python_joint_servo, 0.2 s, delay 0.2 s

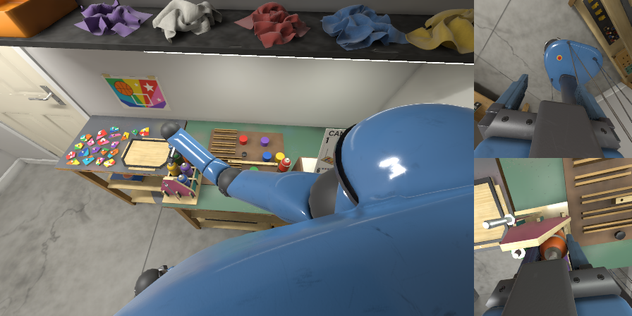R joints -21 35 64 -8 -93 52, 633 -33 1013, 15 -10 -98, -53 -85 0, 51. L joints 3 -42 122 0 -80 0, 172 220 885, 0 0 -100, 5 -100 0, 94. Torso joints 829. Base. Head -28 58. Camera 91 -32 1741, 47 -25 -85, -47 -88 0
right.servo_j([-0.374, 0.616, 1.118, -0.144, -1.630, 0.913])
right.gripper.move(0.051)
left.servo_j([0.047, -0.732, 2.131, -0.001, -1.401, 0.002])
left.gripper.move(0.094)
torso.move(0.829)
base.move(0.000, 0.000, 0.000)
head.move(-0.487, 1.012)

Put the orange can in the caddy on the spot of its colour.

right.servo_j([-0.374, 0.613, 1.043, -0.143, -1.553, 0.925])
right.gripper.move(0.041)
left.servo_j([0.048, -0.733, 2.131, -0.001, -1.400, 0.002])
head.move(-0.489, 1.011)
